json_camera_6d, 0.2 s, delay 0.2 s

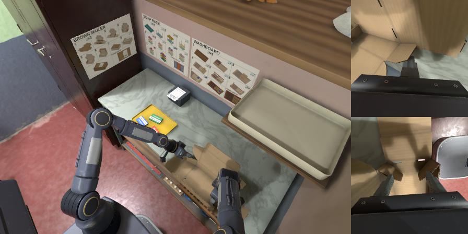R 209 376 935, 1 60 80, -69 58 -43, 76. L 83 221 1092, 73 47 50, -38 -34 86, 0. Base. Camera 1845, 0 -60 -80
{"right": {"position": [0.209, 0.376, 0.935], "rotation": [0.723, 0.549, -0.419, -0.691, 0.582, -0.430], "gripper": 0.076}, "left": {"position": [0.083, 0.221, 1.092], "rotation": [-0.574, 0.816, 0.070, -0.376, -0.339, 0.862], "gripper": 0.000}, "base": [0.000, 0.000, 0.000]}

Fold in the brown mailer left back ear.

{"right": {"position": [0.208, 0.382, 0.940], "rotation": [0.725, 0.548, -0.418, -0.689, 0.582, -0.432], "gripper": 0.077}, "left": {"position": [0.067, 0.256, 1.066], "rotation": [-0.585, 0.810, 0.053, -0.538, -0.436, 0.721], "gripper": 0.000}, "base": [0.000, 0.000, 0.000]}
